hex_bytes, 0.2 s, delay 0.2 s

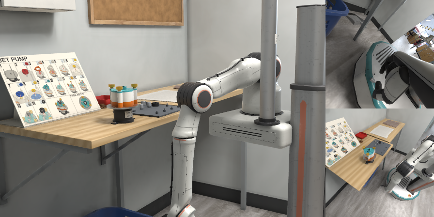R 138 865 1415, 16 99 -6, 48 -3 87, 15, tips 24 40 155, 25 95 157, 3 60 103, -14 57 94, -30 56 85. Base. Camera 1174, 0 18 98, 100 2 0

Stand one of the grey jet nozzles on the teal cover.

8067FE8407F97FF80CE3F800800800800800800800800800800800800800800800800800800
